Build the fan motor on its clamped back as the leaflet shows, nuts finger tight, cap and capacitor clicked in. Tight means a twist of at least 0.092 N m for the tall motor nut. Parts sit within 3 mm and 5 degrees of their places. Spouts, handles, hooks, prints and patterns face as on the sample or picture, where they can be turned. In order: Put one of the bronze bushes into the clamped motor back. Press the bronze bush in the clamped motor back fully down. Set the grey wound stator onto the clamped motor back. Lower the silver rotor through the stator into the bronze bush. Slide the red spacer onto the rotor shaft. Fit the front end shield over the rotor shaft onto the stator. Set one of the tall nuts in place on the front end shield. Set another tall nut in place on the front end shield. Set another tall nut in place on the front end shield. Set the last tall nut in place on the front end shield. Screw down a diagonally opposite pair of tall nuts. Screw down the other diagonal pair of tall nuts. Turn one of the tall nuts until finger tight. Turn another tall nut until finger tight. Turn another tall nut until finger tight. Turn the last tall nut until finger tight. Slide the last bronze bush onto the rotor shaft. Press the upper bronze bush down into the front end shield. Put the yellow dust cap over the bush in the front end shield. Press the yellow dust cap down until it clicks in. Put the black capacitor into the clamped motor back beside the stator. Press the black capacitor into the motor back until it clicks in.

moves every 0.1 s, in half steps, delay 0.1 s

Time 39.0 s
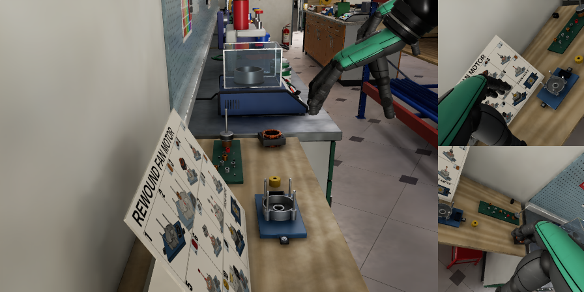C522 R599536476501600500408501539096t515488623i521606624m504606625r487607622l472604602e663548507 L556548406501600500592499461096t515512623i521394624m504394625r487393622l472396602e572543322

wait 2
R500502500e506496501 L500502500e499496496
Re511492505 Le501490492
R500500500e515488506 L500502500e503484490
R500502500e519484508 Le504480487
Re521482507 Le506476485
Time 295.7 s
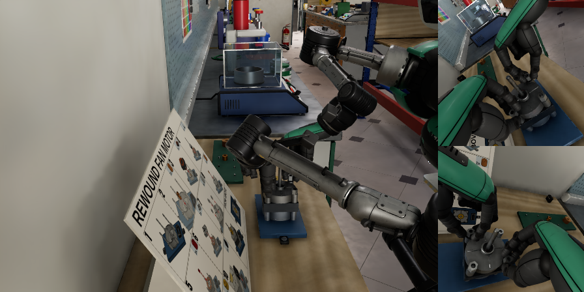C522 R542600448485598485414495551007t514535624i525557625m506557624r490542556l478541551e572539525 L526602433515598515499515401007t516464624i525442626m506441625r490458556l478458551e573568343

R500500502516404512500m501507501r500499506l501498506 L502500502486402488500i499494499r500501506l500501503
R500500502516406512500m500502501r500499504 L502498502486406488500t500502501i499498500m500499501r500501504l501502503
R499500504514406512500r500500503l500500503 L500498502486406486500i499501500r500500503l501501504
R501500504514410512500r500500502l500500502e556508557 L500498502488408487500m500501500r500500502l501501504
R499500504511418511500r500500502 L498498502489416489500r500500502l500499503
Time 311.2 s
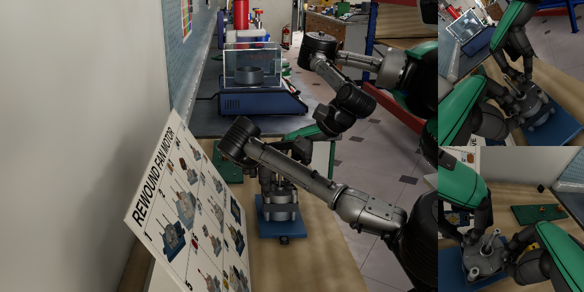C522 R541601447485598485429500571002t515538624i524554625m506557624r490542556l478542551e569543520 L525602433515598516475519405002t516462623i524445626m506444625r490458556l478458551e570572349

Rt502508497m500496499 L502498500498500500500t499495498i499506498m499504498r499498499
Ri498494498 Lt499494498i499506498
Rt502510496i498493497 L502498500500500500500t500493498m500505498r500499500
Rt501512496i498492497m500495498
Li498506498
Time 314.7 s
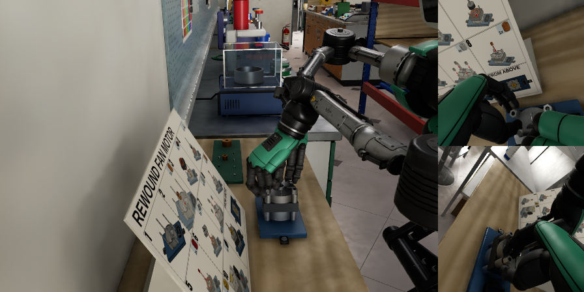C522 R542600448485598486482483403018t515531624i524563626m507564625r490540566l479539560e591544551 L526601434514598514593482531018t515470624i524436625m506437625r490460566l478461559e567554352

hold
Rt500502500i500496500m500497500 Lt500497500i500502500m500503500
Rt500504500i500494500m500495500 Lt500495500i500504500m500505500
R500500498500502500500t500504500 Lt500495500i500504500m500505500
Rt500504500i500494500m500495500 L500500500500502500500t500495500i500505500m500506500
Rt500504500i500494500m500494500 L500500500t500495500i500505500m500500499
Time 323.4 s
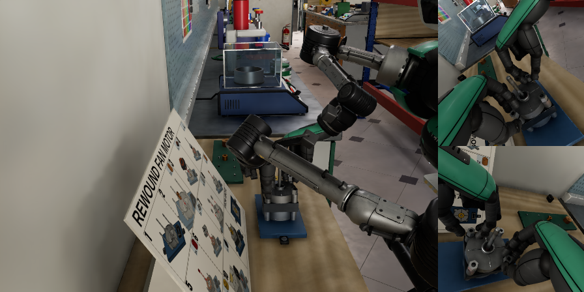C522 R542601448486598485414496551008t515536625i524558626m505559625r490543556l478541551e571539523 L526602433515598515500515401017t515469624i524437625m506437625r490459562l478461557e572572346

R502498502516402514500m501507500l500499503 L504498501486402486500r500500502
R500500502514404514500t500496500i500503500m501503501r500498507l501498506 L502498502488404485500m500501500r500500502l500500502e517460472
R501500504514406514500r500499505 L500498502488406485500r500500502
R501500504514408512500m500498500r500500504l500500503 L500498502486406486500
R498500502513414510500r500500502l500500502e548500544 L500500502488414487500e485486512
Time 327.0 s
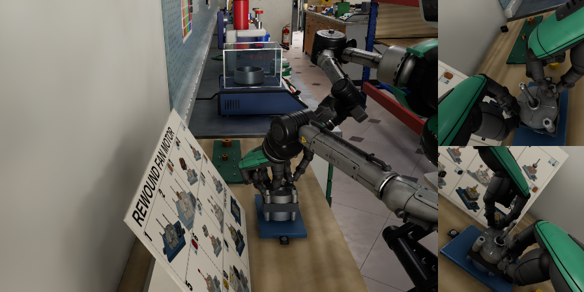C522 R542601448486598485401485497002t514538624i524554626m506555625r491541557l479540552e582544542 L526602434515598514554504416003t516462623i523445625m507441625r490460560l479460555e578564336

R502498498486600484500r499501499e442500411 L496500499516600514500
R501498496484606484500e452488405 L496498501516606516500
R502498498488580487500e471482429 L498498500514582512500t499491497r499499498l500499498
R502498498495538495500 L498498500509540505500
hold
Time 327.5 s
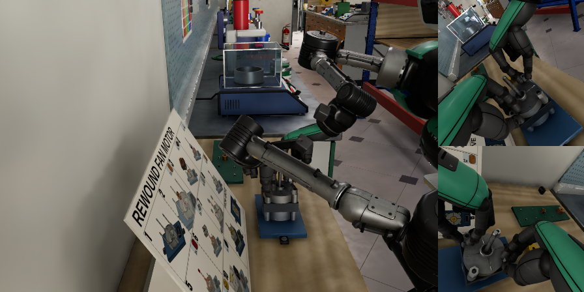C522 R541601448485598485427499568002t514538624i524554626m506556625r490542556l478542551e569542521 L526602433515598515478518404003t516462624i523445625m506442625r490459558l479459553e571571348

Lt498491497r500498499l500499499
Ri498493497m499493497r500501499 Lr500499500
Rt502506498i499497499m500497499r500501500 Lt499496499i499503499m500502499
Rt500499500i500501500m501500500r500499500 L500498502500498500500t501500500i500499500m500499500r500501500l500501501
R502500500500490500500m500501500r500499500 L500498502498490498500t500501500r500501500
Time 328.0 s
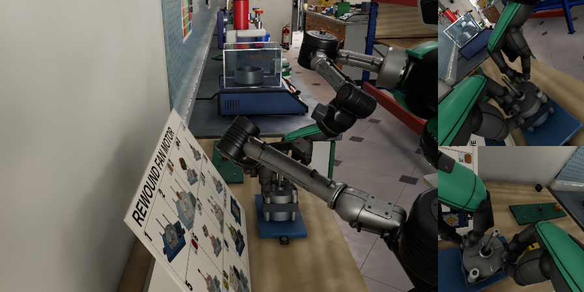C522 R541600448484598485430499571002t514538624i524554626m506556625r490542556l478542551e569542520 L526602433515598516474519405004t516462624i523445625m506441625r490458556l478458551e570572349

R502500500502478502500t500498500i500501500m500502500 L500500500496476497500t500502500i500498500m500498500
R500500500507450505500t500498500i499501500m500503500e521486536 L500500500493450493500t500502500i500498500m500498500
R500500500513418510500t500496500i499502499m500504500 L502500500488418487500t500503500i500496500m500496500
R502500502516402514500t500494500i500509499m500508500r500499504l500498502 L504498499486402486500i500496500m500498500
R502502504516402514500t501495500i500508499m500506500l500498505e555508588 L504500501486402486500
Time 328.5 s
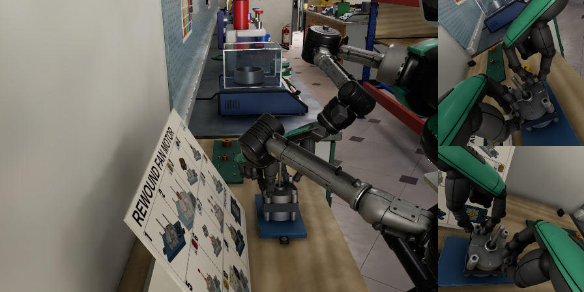C522 R541600447486598485409493541009t514535624i524557626m506560625r490541556l478542551e573539528 L526602433515598515511513401010t516465624i524441626m506438625r490459556l478459552e575569342

R499500504514406514500t501497500i500505500m500503500r500499507l501498505 L500498502488404485500i500499500m500501500e513462474
R498500502514406512500m500499500l500500502 L500500502488406485500t500501500i500498500m500501500r500502502l501500502
R500498502514408512500r500500504l500500502e558506561 L500496502486408488500t499502500m500499500r500501506l500500503
R501500504513414510500r500500502l501499502 L500498502488414487500l501501503
R501500504511422511500r500500502l501499503 L498498502489422489500r500500504l501503504
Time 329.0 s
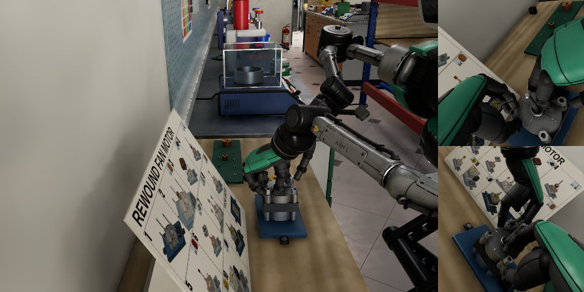C522 R542601448486598487417481448019t515530624i524564626m506564625r490540564l478539556e588541548 L526602434514598515588495452015t516468624i524437626m506437625r490460560l478459554e578561336

R496500502509428509500r500500502e523470509 L498498502489426489500t500501500r500500502l501502504
R496498502509434507500 L498500502491432489500r500500502e468480546
R498496498509440509500l500501501 L498500500491438489500r500500502
R499498494509442509500m501503501e486534500 L500498498491442491500r500500502l500500501
R499500496507450505500 L500500500491452493500r500500502l500500501
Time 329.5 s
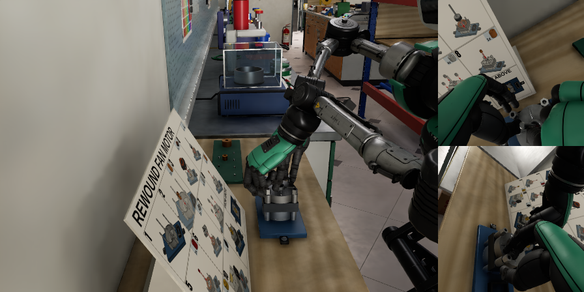C522 R542600448485598486465482408018t515530624i524564626m506562625r490540566l479539559e593537550 L526601434514598515598484514017t515469624i524437626m506436625r490460564l479461558e570556347

R500500500502470502500 L498500502495474495500
L500500502498492498500
hold
L502498498500500500500
R500500500
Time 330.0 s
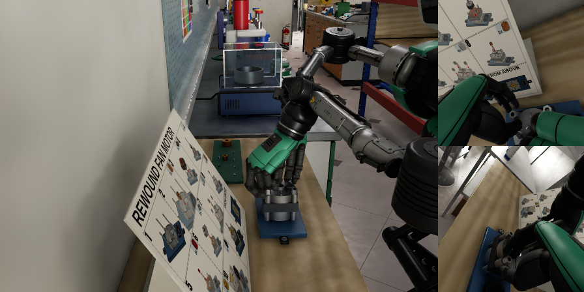C522 R541600448486598486482483403019t515530624i524564626m507564625r490540566l479539559e591543551 L526602434514598514593482531017t515469624i524437626m506436625r490460566l479461559e567555353

Rt500501500i500498500m500498500 Li500502500m500501501
Rt500504500i500494500m500495500 Lt500496501i500505500m500504501
Rm500495500 L500500500500502500500t500496500i500506500
R502498500500502500500t500504500i500494500m500495500 Lt500496500i500506500m500506500
Rt500504501i500494500m500494500 L502500500t500495500i500506500m500506500
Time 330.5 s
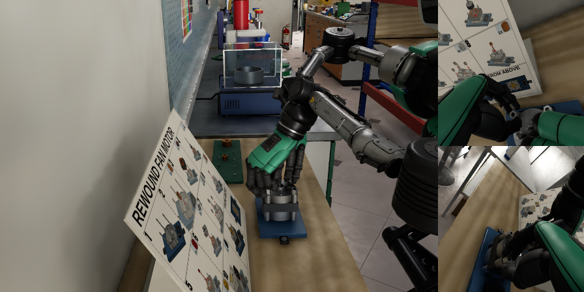C522 R541600448486598486482483403012t515533624i524559626m507560626r490540566l479539559e591543551 L526601434514598514593482531012t515467625i524441626m506439626r490460566l479461559e567555352

R500500500t500504500i500494499m500499499 Li500506500m500506499
R500500500500502500500t500504500i500498499m500500499 L500500502500502500500t500499500i500504500m500502499
R500500502500508500500t500503499i499497499m500497499 L502500502502508500500t500494497i499503498m500504497r500500499
R500500502498516498500t501508497i498495498m499493498r500500498l500500499 L502500500502516502500t501489495i498504497m500506496r500500497l501499498
R500500500495532495500t501510497i498493498m499492498r500500497l501500497 L502498500505532505500t501490497i499503498m500506497
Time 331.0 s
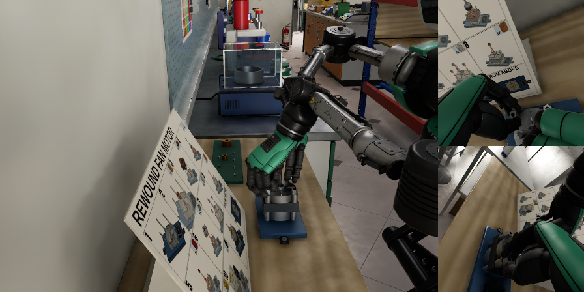C522 R541600448485598486479483404006t515536625i524556626m507558625r490540566l479539559e591542551 L526602434514598514594482528006t515465625i524446626m506442626r490460566l479461559e567556352

R502500500493550493500t501509497e509494507 L502498500507550509500t500492497r500500497l501499497
R502500500491560493500m500495498r500500497e505514507 L502498498509560509500t500492498r500500497e519506471
R502500500489566491500t501509497i498493498r500500497l500500498 L502498498509566509500i499505498m500507497l500500498
R502500500489574489500t501510496i498492497m500494497l500500498 L502498498511574511500t500491497i498506498r500500497l500500498
R502498498487580490500t501511497i498491497m500493497r500500497l500500498 L502498498514578512500t500489497m500508497l500500498
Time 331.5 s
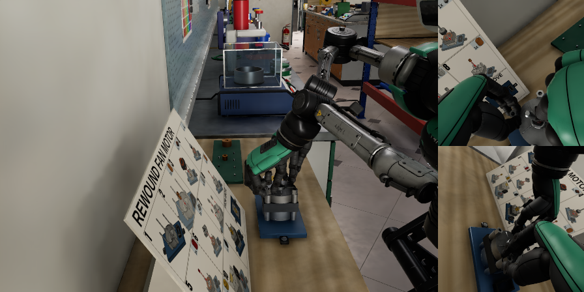C522 R542601448486598486433480428003t515538624i524555626m506556626r490540562l479539556e593543552 L526602434514598513596489476004t516464624i524445625m506442626r490460561l479460555e573558342

R502498498487586490500t501511496r500500497l500501498 L502498498514584512500t499489496r500499497l500499498e528516470
R502498498484590488500l500501498 L502498498514588512500i499507497l500499498
R502498498484592488500t501512496r500501497l500501498 L500500498516590512500r500499498l500499498
R502498498484594488500m499492497l500501498 L500500498516594512500r500499498l500499498
R502498498486596486500e438496409 L500498498516596514500
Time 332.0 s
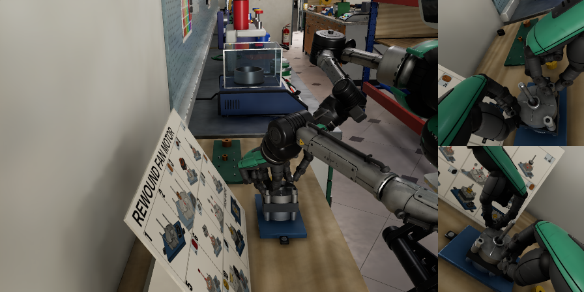C522 R542601448485598485401486502002t515538624i524554626m506556626r490540558l478541552e581544541 L526602434514598514550506413003t516463624i524446625m507442626r490459558l478459552e578564336

R502498498486602484500 L498500498516602514500
R502498498484602484500t503513496m500492496r499501499l500501499e456492411 L498500498516602514500m499508496r499499499
R502498498489568489500e478478440 L500498500511570509500
R504498499498526496500 L502498502504528503500
R504498499r500502499
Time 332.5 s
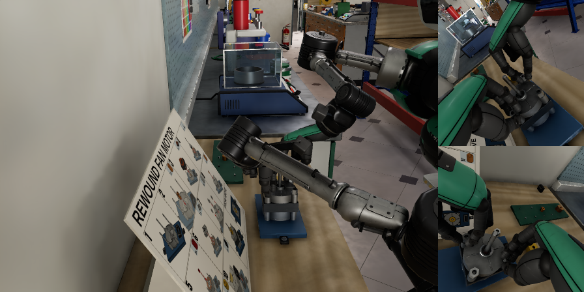C522 R541601448485598485428500570003t514537624i524553626m506557626r490541556l478542551e569542521 L526602433515598516477519405003t516462623i525445625m506443626r490458556l478458551e571571348

Lt499493498i498505498r500499500
Lt499495499i498504499m500506497
L500498500
Rt502507498i499496499m500494498 Lt499496499i499503499m500503498
Rt500501500i500499500m500499500 Lt500499500i500501500m500501500r500501500
R502498500500492500500t500499500i500501500m500501500 L500498500498494498500t500500499i501500500m500499500
R502498500502480502500t500498500i499501500m500502500 L500500500498480496500t500501500i501499500m500499500
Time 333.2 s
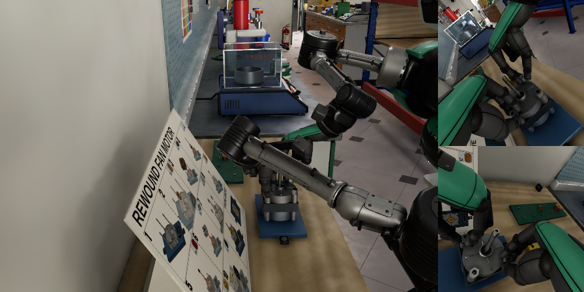C522 R542601448485598485430500571004t514537624i525555626m507557627r490543556l478542551e569541520 L526602433515598515475519405005t516463624i524445626m506442626r490457556l478458551e570571349

R500500500507458505500t500498500i499502500m500503500 L502500500493456495500t500502499i500498499m500498499
R500500502511426511500t500497500i499502499m500503500 L504500499489424489500t500502500i500497500m500497500e533478443
R502500502514404512500t500494500i500509499m500506499r500499502l500499501 L504498499486404486500t500504500i500495500m500495500
R502498502516402514500i500507499r500498506l501497503e556498590 L504496501486402486500t500502500i500496499m500497500
R501500504516404514500t501497500m500503499r500498505l500498504 L502498502488406485500i500497499
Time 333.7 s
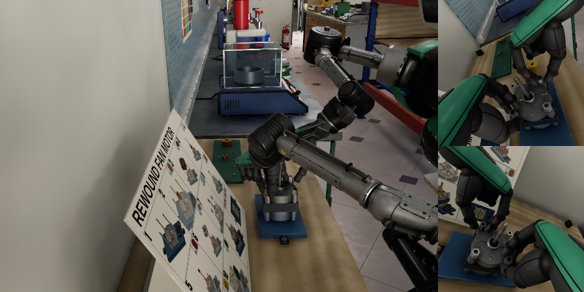C522 R542601447486598485404490527011t514534624i524559626m506561626r490543556l478542551e575540532 L526602433515598514526510404011t516466624i525441626m506438626r490458556l478458551e576567339

R498500502514406512500m500500499r500497505l501498506 L500498502488406487500i500497500m500499500r500501502l500501502
R498502502514406512500m500499500r500498504e561510567 L500500502486406486500t499501501i499498501r500501506l500501503
R501500504514412512500m500499500l501500504 L498498502488412487500t499502501l501503504
R499498504511422511500r500500502l500500502 L498500502489420489500l501501505
R498496502509426509500r500501502l500500502 L498498502489426489500m500501499r500500502l500500503
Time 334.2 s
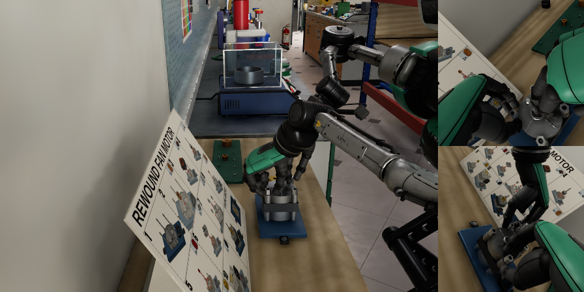C522 R542601448486598487424481438018t515530624i524564625m506564625r490539564l479539558e590542549 L526602434514598515593492463017t515469624i524437626m506436626r490459561l478461555e577559337

R498498500509432507500i500499500e512466498 L500498502489432489500r500500502l500500503
R498498498507438509500 L500498500491438489500t500501500r500500502
R498498496509440509500e489514495 L500500498491440491500r500500502
R498500496509446507500r500500501e484544498 L500502500491446491500r500500502l501500502
R500500500504468503500 L498500502493468495500r500500502
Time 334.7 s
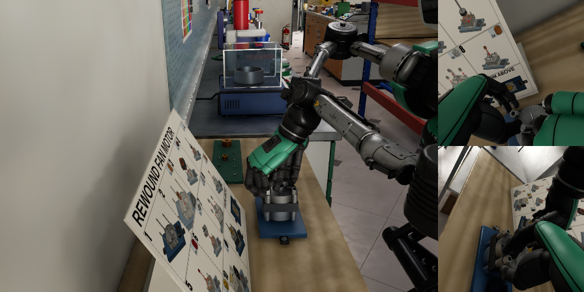C522 R542601448485598487473483405018t515530624i524563625m506563625r490540565l478539560e592540551 L526602434514598515596483522017t515470624i524437626m506437625r490460564l478461558e569556349

R500498502500488502500
hold
hold
hold
Rm500499500 Lt500499500i500501500
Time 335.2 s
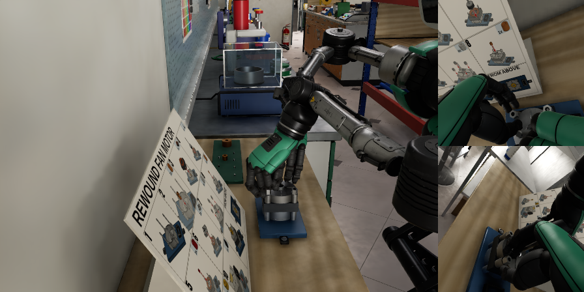C522 R541600448485598486482483403018t515530624i524563625m506563625r490540566l478539560e591544551 L526601434514598514593482531018t515470624i524437626m506437625r490459566l479461560e567555353

Rt500505500i500495500m500495500 Lt500495500i500506500m500504500
R502500500500502500500
Rt500505500i500495500m500495500 Lt500495500i500506500m500504501
Rt500505500i500495500m500495500 L500498500502502500500t500495500i500506500m500504500
Rt500504500i500495500m500499500 Li500506500m500499500
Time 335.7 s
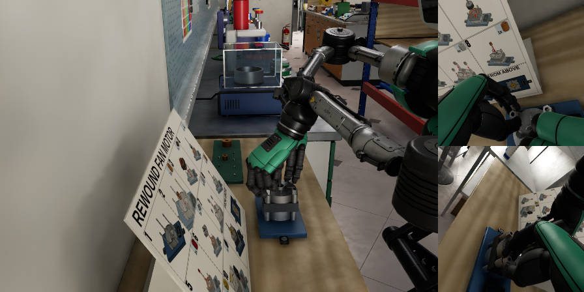C522 R541600448485598486482483403009t515535624i524558625m506559626r490540566l478539560e591544551 L526601434514598514593482531009t515465624i524443626m506440625r490459566l479461560e567555353

R500500500500502498500t500499500 L502500500500502500500t500499499i500502499m500502499
R500500500500510498500t500505498i499498499m500497498r500500499 L502500500500508502500t500494497i499502498m500504498r500500499l500500499
R500500500498518498500t501510496i498497498m500494497r500500497l501500497 L502500500502518504500t501490497i499504498m500507498r500500497l500500497
R500500502495536495500 L502498498505536505500m499505498
R502500500491554493500i499496498m499494498r500500497e509498509 L502498498507554507500t500491498r500500497
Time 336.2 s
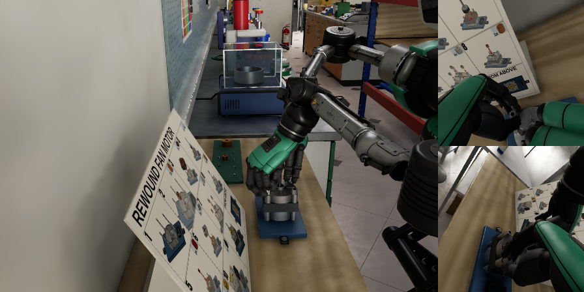C522 R541601448486598486471483406004t515537624i524556625m507557625r490540565l479539558e591543551 L526602434514598514596483520005t516463624i524445625m507441625r490459564l479461558e568555351

R502498500491562493500i499494498r500500497l501500497e505516507 L502500498509562509500t500491497i498505498m499506498r500500497l501499497e519508471
R502498500489568491500r500500497 L500500498511566511500t499490496m500506497
R500498498487576490500t501509497m500493497r500500497 L501500496513574510500t499489496i498506497m500507497r500500497
R499496496487580490500t501511497i498493498m500493497r500500497l500500498 L501500496513580510500t499488495r500500497l500500498
R500496498487586490500l500500498 L499500496514586512500t499489496i499507497l500500498
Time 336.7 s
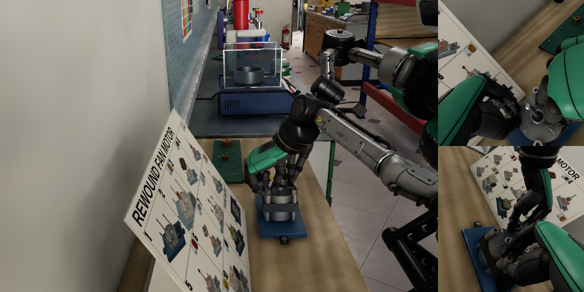C522 R542601448486598486426480436003t515538623i524556625m506556625r490540561l479539555e591545551 L526602434514598514594491466004t516463624i523445626m506442625r490459561l479460555e575559339

R500498498484590488500r500501497 L499500496514590514500r500499497l500500498
R499498496484592488500t501512496i498492497l500501498e439490429 L498500496514592514500l500499498e504524501
R500498498486594488500 L498500496514594514500
R502498498486598486500e440492409 L498500498516598514500
R500498498484604484500i498494497r499501499l500501499 L496500499516604514500t498490497r499499499l500499499
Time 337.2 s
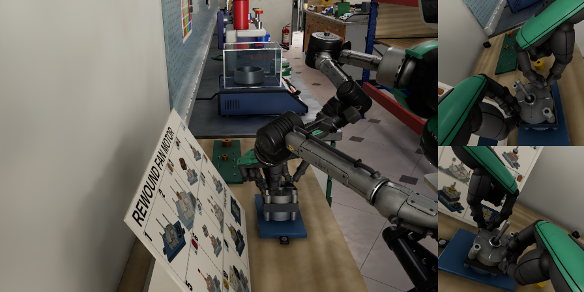C522 R542601448485598485403489523003t515538624i524555625m506556625r491540557l479540552e577545536 L526602433514598514530509405001t517461623i524447625m506442625r490459557l479459552e577566337

R502498498484596486500e461488414 L496498501516598514500
R502498500491560491500 L498498502511560509500
R502500500i499493498m500492497r500502499l500501500
Re500494498 L498498502502504500500t497491497i499504499m500507497r500499499
R502500500500500498500t503511496i499494498m500493497
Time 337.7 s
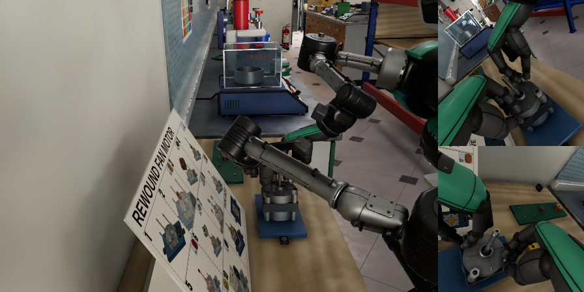C522 R541601447484598485430500571003t514538624i524555625m506557625r490542556l478541551e568543520 L526602433515598515475519405001t517461624i524447624m506442625r490458556l478458551e571571349

R502500500t503513496i498494498m499492497
hold
Rt502509497i498496498m500494498 Lt497494498i499502499m500505498
Rt501502499i500498499m500498499 Lt499498499i500501499m500502499
R502500502500496500500t500499500i501500500m501501500 L499498504498496500500t500501500i500499500m500499500
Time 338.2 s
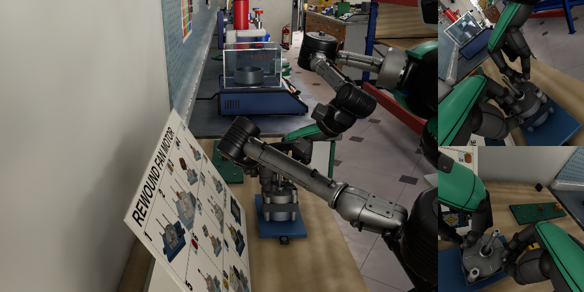C522 R542600447485598485430500571003t514538624i524556625m506557626r490543556l478542551e568543520 L526602433515598516474519405001t517461624i524447625m506442626r490457556l478458551e570571349

R502500500502484502500t500498500i500501500m500502500 L500498502498484498500t500501500i500499500m500498500
R500500500504466503500t500498500i500502500m500502500 L500500502495466495500t500502500i500498500m500498500
R500500502509434509500t500497500i499502500m500503500e527488553 L500500502491434489500t499502500i500497500m500497500e528482452
R500500502514408512500t500494500i500506499m500506500r500499502l500499501 L500500502486406486500t499506500i501491500m500495500r500501502l500501501
R500500502516402514500i499506500m500506500r500499504l501498503 L502498500486400486500t498507500i499491500m500497500r500501504l500502504
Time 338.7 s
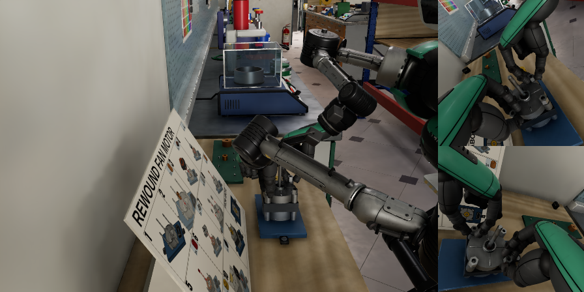C522 R542601448486598485409493541009t514535624i525558626m506560626r490543556l478542551e572541526 L526602433515598515511513401008t517465624i525444625m506439626r490457556l478458551e574569343

R501500504516404514500m500503500l501498506e559508583 L502498502486404486500t498504500i499492500r500502507l501503504
R501500504514406512500i499502500r500499506l501498504 L502498502488406485500i499497500l501501505
R499500504514406512500t501499500m500499500l500500502e566508572 L500500502488406485500r500501503
R498498502514410512500m500499500r500500503l500500502 L498496502488410487500i500501500r500500502l500500503e484476520
R498498502511420511500r500500502l500500502e540482529 L500496502489418489500r500500502l500501502e486492516
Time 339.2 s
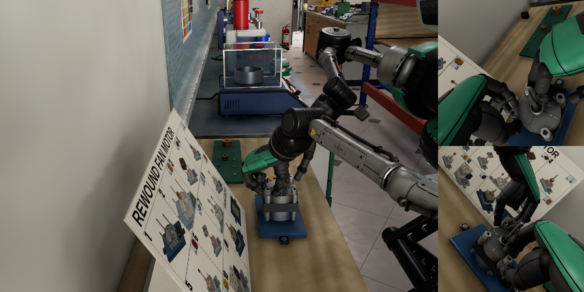C522 R542601448486598486413481455018t515531624i524564625m506564625r490541563l479539556e587543547 L526602434514598515584496445018t515470624i524436625m506436626r490460563l479460557e578561336

R498502502511426509500r500500502l501499502 L500502502488424487500r500500502l500500502
R496500502509430509500l500500502 L498500502488430487500r500500502e466480547
R498500502507436507500r500500502 L498502502489436489500r500500502l501500501
R498498496509440507500r500499501 L498500500489440491500
R497496494509444507500e483536494 L498498500491442491500
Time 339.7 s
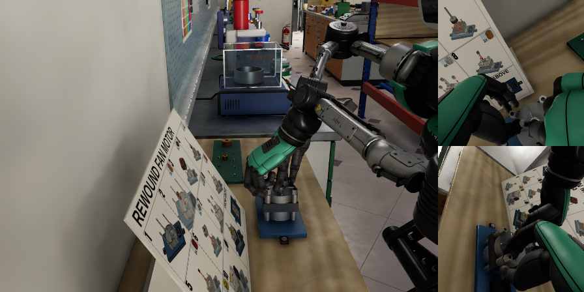C522 R542601449486598486455481413018t515530624i524564625m506562625r490541565l478539559e593539551 L526602434514598515599485503018t515469624i524436625m506436626r490460565l478461559e571557346

R500500498505460505500 L500500500493460493500
hold
R500498502500496502500 L502498502500498500500
hold
hold
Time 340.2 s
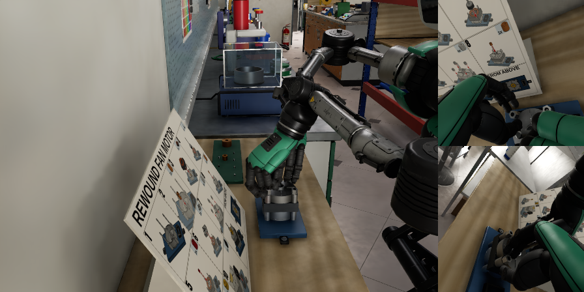C522 R541600448485598486482483403019t515530624i524564625m506564625r490540566l478539559e591544551 L526601434514598514593482531018t515469624i524436625m506436626r490460566l479461559e567556353

Rt500501500i500499500m500498500 Lm500503499
R502500500t500504500i500496500m500495500 L500502500t500496500i500503500m500506499
R502500498500502500500m500495500 L500502498500502500500
Rt500504500i500496500m500495500 L500500498i500503500m500504500
Rt500504500i500496500m500495500 L500498500500502500500t500497500i500504500m500504500
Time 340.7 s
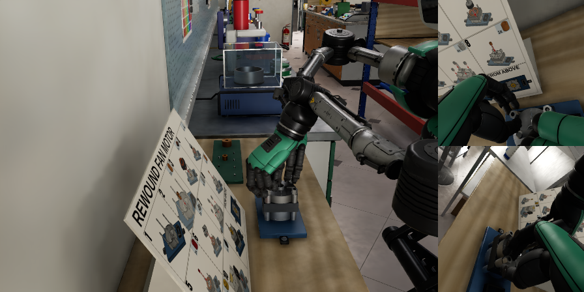C522 R541600448485598486482483403012t515533624i524561625m506560626r490540566l478539559e591544551 L526602434514598514593482531012t515467624i524438625m506441625r490460566l479461559e567556352

R500498500500502498500t500504500i500496500m500494500 L500498500500502500500t500502500m500499500
R500498502500510498500t500499500i500496500m500500499 L500500500500508502500i500504500
R500500502498518498500 L502500500502518504500i500504500
R502500502495536495500t500505499i499498499m500496498 L502500500505536505500i500504500
R502500500493554493500t501510497i499496498m500493498r500500497l501500497e509496507 L502498500509554507500i500502500e525504457
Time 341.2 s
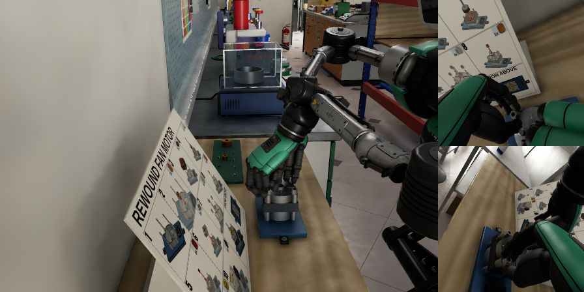C522 R541601448486598486471483406009t515534624i524557626m506558625r490540566l478539559e591543551 L526602434514598514597484520011t515468624i524443625m506441625r490460566l479461559e568556351

R502500500491562491500t501512497i499495498m500491498e505516507 L502498498509562509500t500495499i499501499m500502499r500500499e520500469
R502500500489568491500t501511496i499494497m499491496r500500497 L502498498509566511500t501490497i499503498m500505498r500500497l500500498
R502500500487576490500t501512496i499494498r500500497l501501498 L502500498511574511500t501486496i498505498m500506498l501500497
R502498498487580490500i498493498r500500497l501501498 L501498496513580510500m500505498r500500497
R501498496487586490500l500501498 L502498498514586512500t500491497r500500497l501499497
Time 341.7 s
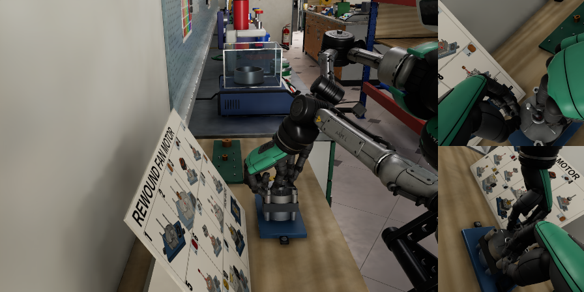C522 R542601448487598486421481442003t516538624i524557625m506555625r490540562l479540556e591545551 L526602434514598514591492459005t516463623i523444625m506442624r490460563l479461557e575559339

R501498496484590488500r500500497l500500498 L502498498516590514500i499506498m500505498r500500497
R502498498484592488500e439488429 L500498500516592514500i499508497r500500497l500500498
R502498498486594488500t500512496r500501497l500500498 L500498502514594514500t498493498i498509497r500500497l500500498
R504498498486598486500 L502498500514598514500e475548543
R502498498484604484500e444506408 L500498500516602514500t498492498i498508497r500499497l500499498
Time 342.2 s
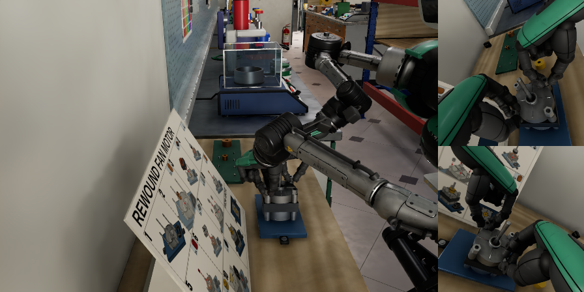C522 R542601448485598485403489523004t515537624i523556625m506556625r491540558l479540553e577545536 L526602433514598514530510405003t516462623i524444625m506444624r490460559l479460554e577566337

R502498498486596486500i499495498r499501499l500501499e459488416 L500498500516598514500
R504498498493560491500e479482446 L502498502511562511500
Li498508497m500504498r500499499l500499499
Ri499496498m500491496r500501499l500501499
Lt501490497i499506498r499499499l500499499
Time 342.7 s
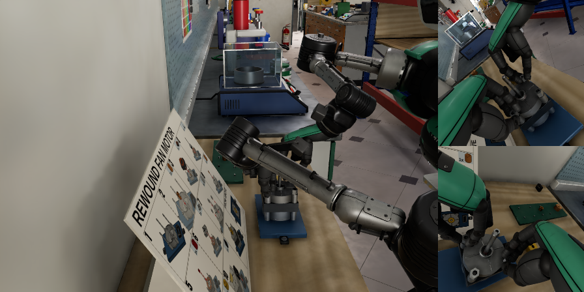C522 R541601448484598485430500571004t515538624i524556625m506557626r490541557l478541552e568544520 L526602433515598516474520405002t515462623i524445625m506444624r490459557l478459552e570572349

Rt501508498i499497499m500493497 Lt502491497
Rt500502499i500499500m500498499l500499500e502488500 Lt501495498i499502499m500501499r500500502l500500501
R504498499500496500500t500499500i500501500m500501500r500499501l500499501e504480503 L502498500498496500500t500502500i500496500m501496500r500501507l500501503
R504498499502484502500t500498500i500501500m500502500e509474509 L502498500498484498500t500507501i500492500m501493501r500501506l501502505
R502500500504466503500t500498500i500501500m500502500 L502498500495466495500t500508501i500492500m501493501l500501504
